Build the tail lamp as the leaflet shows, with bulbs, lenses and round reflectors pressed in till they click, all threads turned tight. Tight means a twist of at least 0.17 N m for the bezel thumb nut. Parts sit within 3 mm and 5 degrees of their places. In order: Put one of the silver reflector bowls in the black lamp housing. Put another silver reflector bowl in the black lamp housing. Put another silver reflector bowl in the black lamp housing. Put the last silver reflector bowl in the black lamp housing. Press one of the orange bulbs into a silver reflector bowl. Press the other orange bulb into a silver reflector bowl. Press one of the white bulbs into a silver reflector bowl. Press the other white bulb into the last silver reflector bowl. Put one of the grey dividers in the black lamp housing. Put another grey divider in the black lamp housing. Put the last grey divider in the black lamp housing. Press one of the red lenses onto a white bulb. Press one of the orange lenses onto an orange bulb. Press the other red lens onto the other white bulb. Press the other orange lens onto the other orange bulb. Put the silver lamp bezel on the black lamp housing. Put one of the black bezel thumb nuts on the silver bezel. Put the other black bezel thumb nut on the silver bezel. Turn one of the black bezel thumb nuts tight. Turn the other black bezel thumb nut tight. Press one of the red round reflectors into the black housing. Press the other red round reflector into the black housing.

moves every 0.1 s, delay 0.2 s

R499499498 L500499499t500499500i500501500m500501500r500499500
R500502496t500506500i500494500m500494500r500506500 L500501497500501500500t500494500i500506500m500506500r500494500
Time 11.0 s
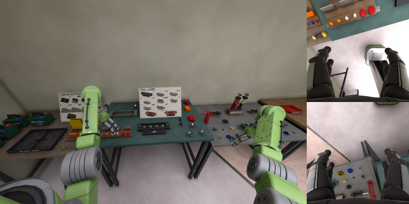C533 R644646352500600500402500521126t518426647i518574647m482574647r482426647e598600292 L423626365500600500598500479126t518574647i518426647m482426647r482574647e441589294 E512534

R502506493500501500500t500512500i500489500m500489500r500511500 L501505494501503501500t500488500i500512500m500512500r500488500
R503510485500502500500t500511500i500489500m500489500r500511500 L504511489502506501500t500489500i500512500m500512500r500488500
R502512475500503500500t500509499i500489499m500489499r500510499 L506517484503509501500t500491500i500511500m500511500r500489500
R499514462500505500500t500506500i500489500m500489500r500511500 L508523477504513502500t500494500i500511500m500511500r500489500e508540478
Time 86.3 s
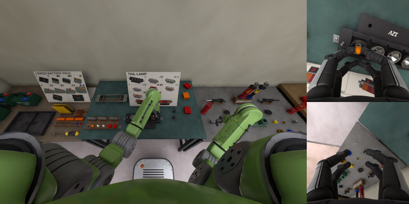C557 R617672315511599511437499578038t518473647i518527647m482527647r482473647e559638257 L498690347499600501404499473011t518514646i518487646m482494644r482506644e464629277 E500557

L499506499
L499505499
hold
hold
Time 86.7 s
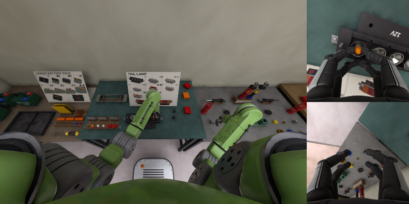C557 R617672315511599511437499578038t518473647i518527647m482527647r482473647e559638257 L498693347499600501404499473011t518514646i518487646m482494644r482506644e464630277 E500557

hold
hold
hold
Lt500494498i500509497m500505498r500495498
Lt500498499i500503499m500501499r500499499
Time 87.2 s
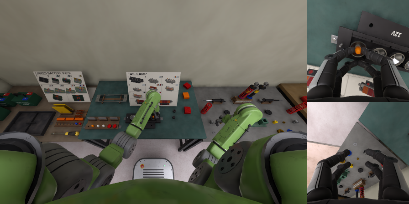C557 R617672315511599511437499578038t518473647i518527647m482527647r482473647e559638257 L498693347499600501404499473011t518514646i518487646m482494644r482506644e464630277 E500557

L499499499t500501500i500499500m500499500r500501500
Lt500501500i500499500m500499500r500501500
Lt500502500i500498500m500498500r500502500
Lt500503500i500497500m500497500r500503500
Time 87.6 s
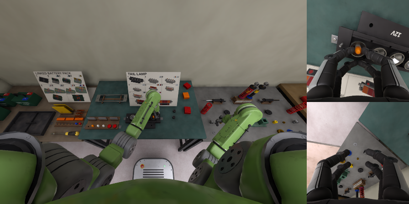C557 R617672315511599511437499578038t518473647i518527647m482527647r482473647e559638257 L498693347499600501404499473012t518515646i518486647m482493644r482507644e464630277 E500557

Lm500498500r500502500
Lt500503500i500496500
L499499499
L499494499t500503501i500496501
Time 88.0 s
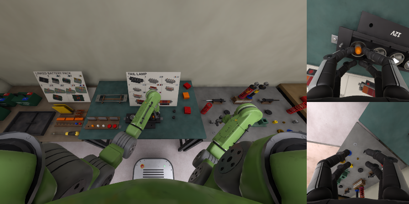C557 R617672315511599511437499578038t518473647i518527647m482527647r482473647e559638257 L498693347499600501404499473015t518516646i518485646m482491644r482510644e464630277 E500557

L499490499
L499490500499500499500t500500501m500495501r500504501
L499493500t500499500i500501500m500494502r500506502
Li500501500m500493502r500506502
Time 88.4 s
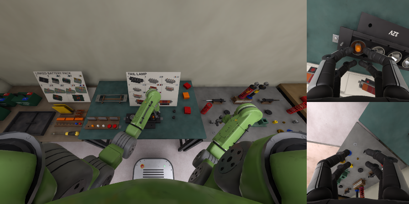C557 R617672315511599511437499578038t518473647i518527647m482527647r482473647e559638257 L498690347499600501404499474021t518519646i518482646m482491644r482510644e464630277 E500557

Lr500505502
Lm500497501r500503501
hold
Lt500497500i500503500m500502500r500497500
Lt500496500i500505500m500505500r500495500
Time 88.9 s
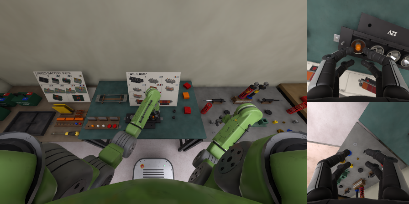C557 R617672315511599511437499578038t518473647i518527647m482527647r482473647e559638257 L498689347500600500404500473020t518518646i518482647m482483646r482517647e464629277 E500557

Lt500496500i500505500
Lt500496500i500505500m500504500r500495500
Lt500496500i500505500m500505500r500495500
Lt500496500i500505500r500495500
Lt500496500i500505500m500505500r500495500
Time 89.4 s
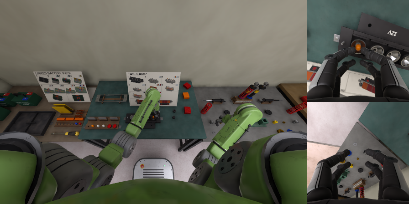C557 R617672315511599511437499578038t518473647i518527647m482527647r482473647e559638257 L498689347500600500404500473011t518514646i518487647m482487646r482513647e464629277 E500557

Lt500496500i500505500m500505500r500495500
L499502499t500496500i500504500m500505500
L498505499t500496501
L498506498t500497499i500506498m500506498r500494498
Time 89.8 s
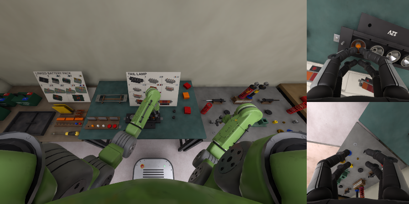C557 R617672315511599511437499578038t518473647i518527647m482527647r482473647e559638257 L498689347500600500404500473000t518508646i518493647m482492647r482507647e464629277 E500557

L498508497t500493497i500512495m500511495r500488495
L497510496t500494497i500511495m500510495r500489495
L497513495t500494497
L497515495
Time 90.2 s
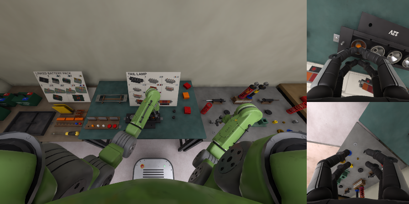C557 R617672315511599511437499578038t518473647i518527647m482527647r482473647e559638258 L498690348500600501404500474000t518507647i518494647m482494647r482506647e464629278 E500557

L497516495
L496516496499500501500
L496516496
hold
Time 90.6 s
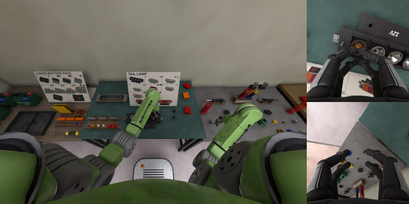C556 R617672316511599511437498578038t518473647i518527647m482527647r482473647e559638259 L498691348500600501404501474000t518506645i518492647m482494647r482505647e464629279 E500557

hold
hold
L497507495t500495499i500512496m500509496
L495498495500498501500t501500500i500506497m500503497r500497497
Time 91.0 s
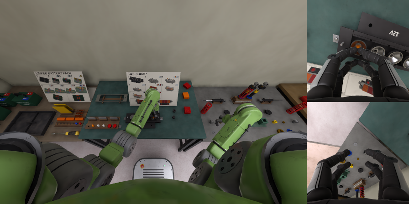C556 R617672316511599511437498578038t518473647i518527647m482527647r482473647e559638258 L498691348500600500404500474000t518506645i518491647m482494647r482505647e464629279 E500557

L486488494500495501500t500509501i500495499m500492499r500508499
L472479492501492501500t500515501i500489499m500486500r500514500
L455481489501487500500t500513501i500488500r500514501
L440489487500482500500
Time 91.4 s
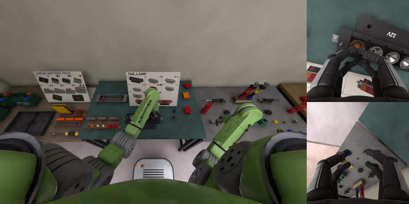C557 R617672315511599511437499578038t518473647i518527647m482527647r482473647e559638257 L497689346500600499404500472000t518506645i518491647m482493646r482506646e463629276 E500557

L434495487500480500500r500504500
L433497488500479501500
L434498488500479501500
L434498488500479501500
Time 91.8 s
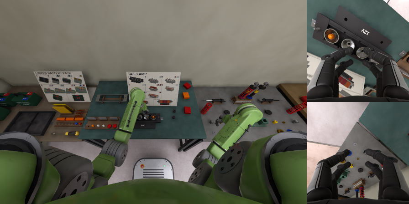C557 R617672315511599511437498578038t518473647i518527647m482527647r482473647e559638257 L476683343500600500413500452024t518520647i518480646m482480647r482520647e454630267 E500557

L434497487500479501500
L433497487500480501500
L433497487500480501500
Re500499500 L433498487499479501500e489502503
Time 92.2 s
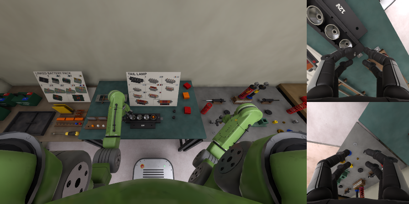C557 R617672315511599511437499578038t518473647i518527647m482527647r482473647e559638257 L448682337500600501432501427025t518521647i518480647m482480647r482520647e448630260 E500557

L433498487499479501500
L434497488500480501500
L433497488500479502500
L434497488500480502500
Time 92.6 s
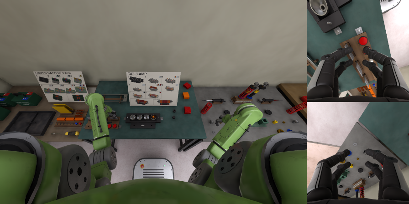C557 R617672315511599511437498578038t518473647i518527647m482527647r482473647e559637258 L419681332501600500457500410025t518521647i518480647m482480647r482520647e443630261 E500557

L442498488500482501500
L452500490500485501500
L464505493500489501500
L476508495500494501500
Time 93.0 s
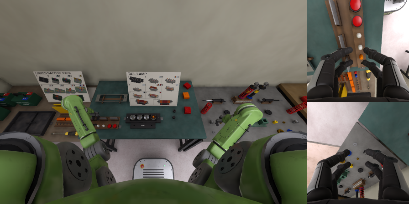C557 R617672315511599511437499578038t518473647i518527647m482527647r482473647e560637257 L389680327500600500489500401025t518521647i518480647m482480647r482520647e435628266 E500557

L488508497500497501500
L496505499
hold
L500500499
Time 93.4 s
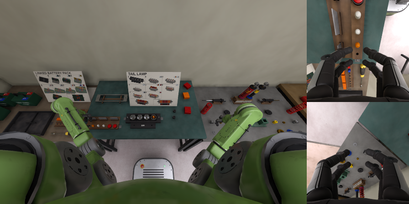C557 R618672315511599511437499578038t518473647i518527647m482527647r482473647e560637257 L377683325500600500500500400025t518521647i518480647m482480647r482520647e429627268 E500557

hold
hold
hold
hold
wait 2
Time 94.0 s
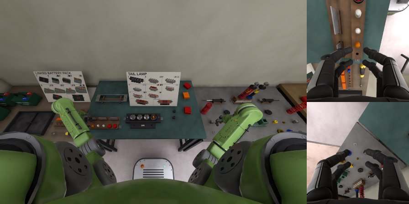C557 R617672315511599511437499578038t518473647i518527647m482527647r482473647e560637257 L377684325499600500500500400025t518521647i518480647m482480647r482520647e429627268 E500557

hold
L501500499
hold
L501499499
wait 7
L500503499
L499508500
L499514500
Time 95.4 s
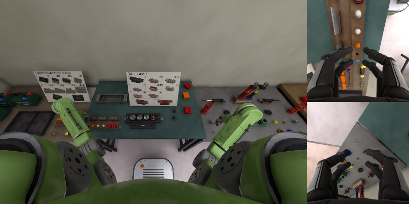C557 R617672315511599511437499578038t518473647i518527647m482527647r482473647e560637257 L377684325499600500500500400025t518521647i518480647m482480647r482520647e430628268 E500557

L499519500500499500500
L499518500
L500514499
L500508499
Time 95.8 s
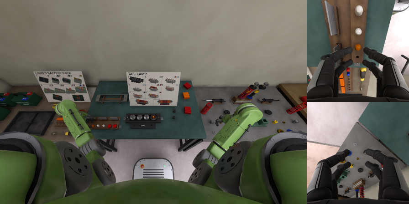C557 R617672315511599511437499578038t518473647i518527647m482527647r482473647e560637257 L377691325500600499501499400025t518521647i518480647m482480647r482520647e429629268 E500557

L500504499
L500501499
hold
hold
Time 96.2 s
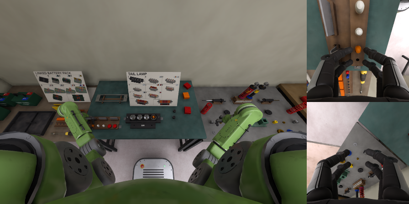C557 R617672315511599511437499578038t518473647i518527647m482527647r482473647e560637257 L377694325500600500501500400025t518521647i518480647m482480647r482520647e429630268 E500557

Lt500494500i500505500m500505500r500495500
Lt500490500i500510500
Lt500495500i500505500m500505500r500495500
Lt500495500i500505500m500506500r500495500
Lt500500499i500500499m500505500r500495500
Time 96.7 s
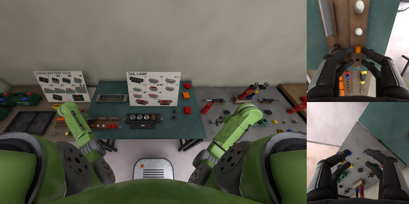C557 R617672315511599511437499578038t518473647i518527647m482527647r482473647e560637257 L377694325499600500501500400016t518515647i518483647m482483647r482517647e429630268 E500557

Lt500496498i500506498m500504498r500497498
Lt500493497i500511496m500507497r500493497
Lt500490496i500516494m500510495r500490495
hold
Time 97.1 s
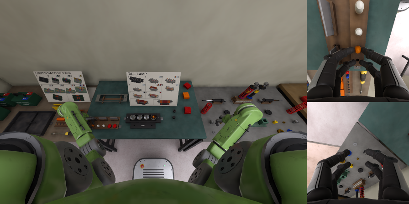C557 R617672315511599511437499578038t518473647i518527647m482527647r482473647e560637257 L377694325499600500501500400013t518514646i518485647m482489646r482511646e429630268 E500557

Lt500490496
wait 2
L500494499
L500486499
L501475500500501500500
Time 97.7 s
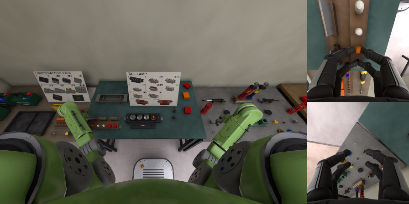C557 R617672315511599511437499578038t518473647i518527647m482527647r482473647e560637257 L377694325499600500501500400011t518513646i518486646m482494644r482507643e429630268 E500557

L505468501500504500500
L523471506500512499500e509496499
L544478511500520499500e517500497
L558488515499525500500e522502494
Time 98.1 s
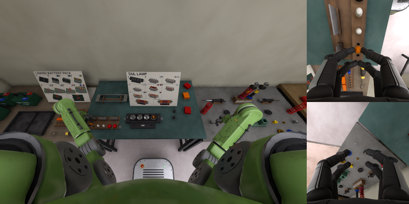C557 R617672315511599511437499578038t518473647i518527647m482527647r482473647e560637257 L377686325499600500500500400011t518513646i518486646m482494644r482507643e430628268 E500557

L565496518499528500500e523503494
L568501518500530499500e520504495
L568501518500530499500e518503498
L568501519500530499500e515502501
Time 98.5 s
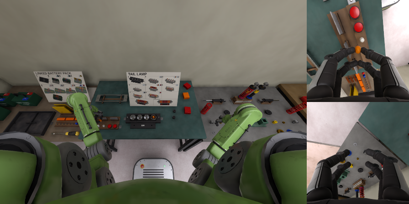C557 R617672315511599511437499578038t518473647i518527647m482527647r482473647e559637257 L400679332499600500464499407011t518513646i518486646m482494644r482507643e438629266 E500557

L567501519500530499500e514501505
L567501518500530499500e513500509
Re500499500 L565502517500529499500e513501512
L557508515500526499500
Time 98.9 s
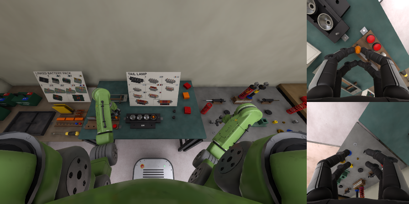C557 R617672315511599511437499578038t518473647i518527647m482527647r482473647e559637257 L426679339498600500431499428011t518513646i518486646m482494644r482507643e445630266 E500557

L544515512500521499500
L526520506500515498500
L509521501500510499500
L501516499501505499500
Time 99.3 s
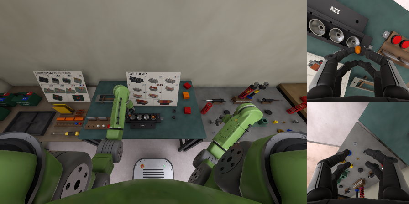C557 R617672315511599511437499578038t518473647i518527647m482527647r482473647e559637257 L451681346498600500408498460011t518513646i518486646m482494644r482507643e450630271 E500557

L499509499501502499500
hold
hold
hold
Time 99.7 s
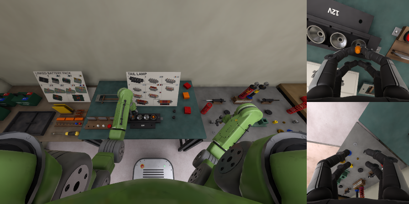C557 R617672315511599511437499578038t518473647i518527647m482527647r482473647e559637257 L456689347499600500404499473011t518513646i518486646m482494644r482507643e451632270 E500557

hold
hold
hold
hold
hold
L499500499
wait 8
L499500498
L499501498501500500500
L499502498
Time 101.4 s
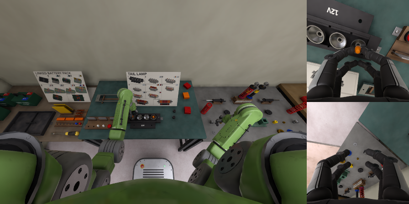C557 R617672315511599511437499578038t518473647i518527647m482527647r482473647e559637257 L456689347499600500404499473011t518513646i518486646m482494644r482507643e451632270 E500557

L499504497
L499505498
L499506499
L499505499
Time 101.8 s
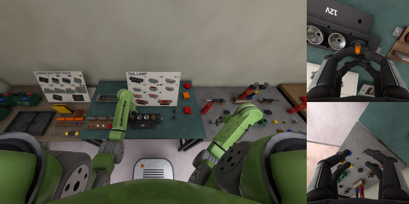C557 R617672315511599511437499578038t518473647i518527647m482527647r482473647e559637257 L456691347499600501404500473011t518513646i518486646m482494644r482507643e451633269 E500557

hold
L500500499
hold
hold
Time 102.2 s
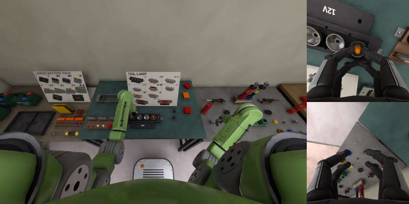C557 R617672315511599511437499578038t518473647i518527647m482527647r482473647e559637257 L455693347499600501404500473011t518513646i518486646m482494644r482507643e451633269 E500557

Lt500494498i500509497m500503499r500497499
L499499499t500499500i500502500m500501500r500499500
Lt500501500i500499500m500499500r500501500
Lt500501500i500499500m500498500r500502500
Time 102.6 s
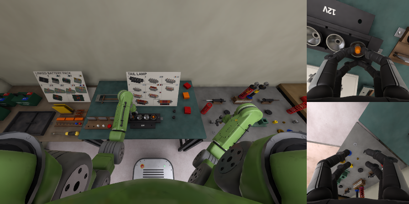C557 R617672315511599511437499578038t518473647i518527647m482527647r482473647e559637257 L456693347499600501404500473011t518513646i518486647m482494644r482507643e451633269 E500557

Lt500502500i500498500m500498500r500502500
Lt500503500i500497500m500497500r500503500
Lt500504500i500496500
hold
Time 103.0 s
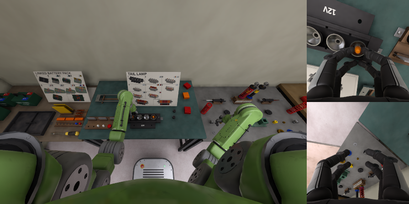C557 R617672315511599511437499578038t518473647i518527647m482527647r482473647e559637257 L455692347499600501404500473013t518514647i518485647m482492644r482508644e451633269 E500557

Lt500504500i500496500
Li500496501
L500498499i500495501
L500493499t500503501
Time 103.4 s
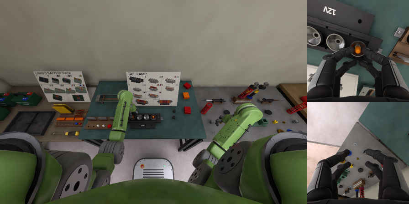C557 R617672315511599511437499578038t518473647i518527647m482527647r482473647e559637257 L456692347499600501404500473016t518516646i518484646m482490644r482511644e451633269 E500557

L499490499
L499491500t500499501i500501500m500496501r500503501
L500494500499500500500i500502500m500495502r500505502
Lm500494502r500506502
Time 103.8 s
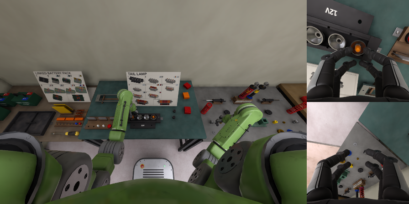C557 R617672315511599511437499578038t518473647i518527647m482527647r482473647e559637257 L456690347499600501404500473024t518519646i518480647m482490644r482511644e451633269 E500557

hold
L499499499i500501500m500497501r500503501
hold
Lt500495500i500504500m500503501r500498501
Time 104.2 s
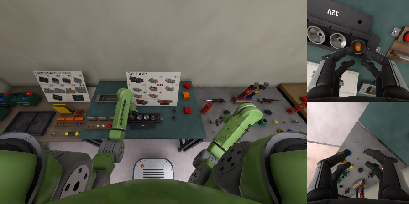C557 R617672315511599511437499578038t518473647i518527647m482527647r482473647e559637257 L456689347499600500404499473021t518518647i518481647m482485646r482515646e451632270 E500557

Lt500494499i500505500m500504500r500496500
Lt500494500i500505500m500505500
Lt500495500i500505500m500506500r500495500
Lt500495500i500505500m500505500r500495500
